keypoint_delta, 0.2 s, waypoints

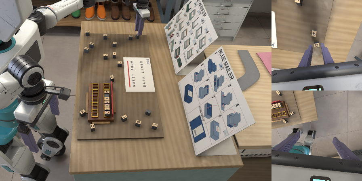R -211 716 420, 0 100 0, -25 0 -97, 128. L 111 951 1258, -1 100 0, -39 0 92, 32. Base. Camera 1893, 8 76 64, 100 -10 0

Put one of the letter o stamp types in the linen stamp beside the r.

R500500500 L501511499500500501501500501 B500500500
